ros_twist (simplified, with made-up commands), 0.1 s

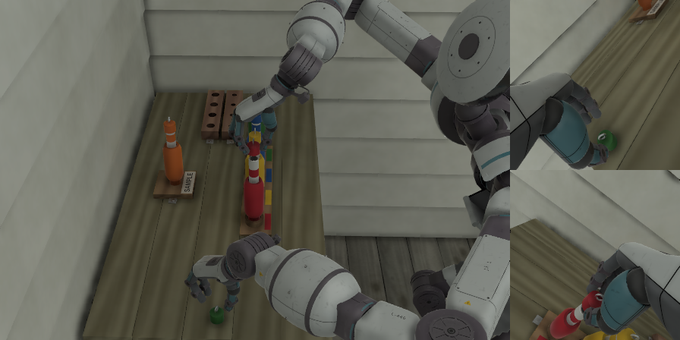R 687 -72 279, 1 1 -100, 100 8 1, 24, tips 22 35 153, 34 78 155, 9 79 154. L 764 279 73, 0 0 -100, -87 49 0, 47, tips 21 -24 153, 34 -91 154, 9 -92 154. Base. Camera 626 1314 1240, 3 -80 -60, -100 -4 0

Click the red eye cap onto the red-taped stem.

right_twist: {linear: {x: 0.000, y: 0.000, z: 0.000}, angular: {x: 0.00, y: 0.00, z: 0.00}}
right_gripper: {position: 0.009}
right_thumb: {thumb_x: 0.000, thumb_y: 0.000, thumb_z: 0.000}
right_index: {index_x: 0.000, index_y: 0.000, index_z: 0.000}
right_middle: {middle_x: 0.000, middle_y: 0.000, middle_z: 0.000}
left_twist: {linear: {x: 0.000, y: 0.006, z: -0.013}, angular: {x: 0.00, y: 0.00, z: 0.00}}
left_gripper: {position: 0.047}
left_thumb: {thumb_x: 0.000, thumb_y: 0.000, thumb_z: 0.000}
left_index: {index_x: 0.000, index_y: 0.000, index_z: 0.000}
left_middle: {middle_x: 0.000, middle_y: 0.000, middle_z: 0.000}
cmd_vel: {linear: {x: 0.000, y: 0.000}, angular: {z: 0.00}}
